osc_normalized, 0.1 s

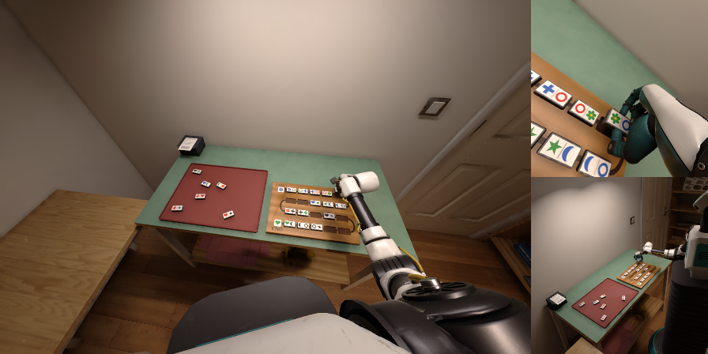R 492 -478 57, 0 0 -100, 94 -34 0, 13, tips 17 27 107, 17 66 108, 7 45 63, -10 43 56, -22 41 51. Base. Camera 68 -20 744, 64 -14 -75, -21 -98 0

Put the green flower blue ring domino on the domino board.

[0.000, -0.003, -0.001, 0.000, 0.000, 0.000, 1.00, 0.000, 0.000, 0.000, 0.000, 0.000, 0.000, 0.000, 0.000, 0.000, 0.000, 0.000, 0.000, 0.000, 0.000, 0.000, 0.000, 0.000, 0.000]
